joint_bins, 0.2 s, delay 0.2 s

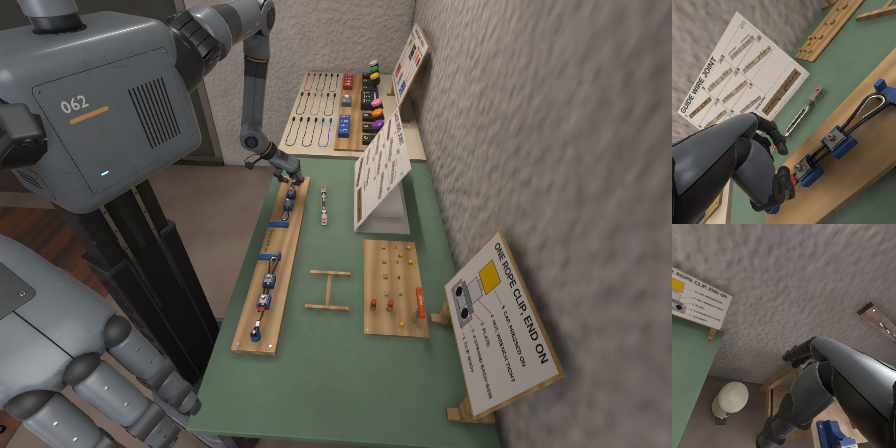R joints 26 50 8 138 55 -115 40, 477 -283 532, 0 0 -100, 100 0 0, 96, tips 17 -13 122, 29 106 123, 6 107 125, -18 107 121. L joints -46 93 -57 104 -64 -53 160, 72 501 77, -4 21 -98, -92 -38 -4, 6, tips 17 -31 107, 25 -62 109, 6 -44 74, -13 -40 67. Torso joints 864. Base. Camera 671 -299 794, -34 65 -68, 88 47 2

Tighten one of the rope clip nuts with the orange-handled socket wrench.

128 128 128 128 128 128 128 255 128 128 128 128 128 128 128 128 128 128 128 128 128 128 128 128 128 128 128 16 128 128 128 128 128 128 128 128 128 128 128 128 128 128 128 128
